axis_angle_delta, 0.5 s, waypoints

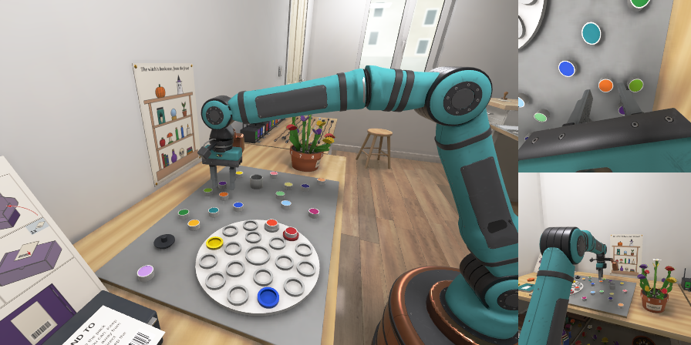R 849 300 64, 0 0 -100, 94 33 0, 46. Camera 414 820 417, 46 -78 -42, -86 -52 2

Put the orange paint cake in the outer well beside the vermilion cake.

position: 0.2 -0.1 -3.1; rotation: 0.01 -0.20 -0.98 0.8
